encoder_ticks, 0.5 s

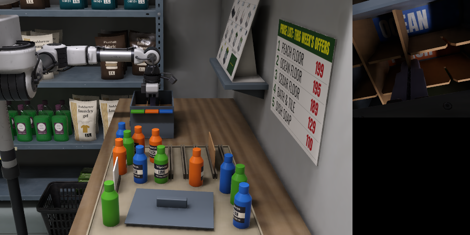R joints -93 90 91 91 -90 -88 2, 616 408 80, 1 0 -100, 0 -100 0, 2. Torso joints 649. Base. Camera 668 -1062 587, 3 94 -34, 100 -3 1
990,3076,3085,3085,1020,1041,2066,2,649,0,0,2048

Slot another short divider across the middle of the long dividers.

989,3074,3087,3086,1022,1044,2066,16,649,0,0,2048
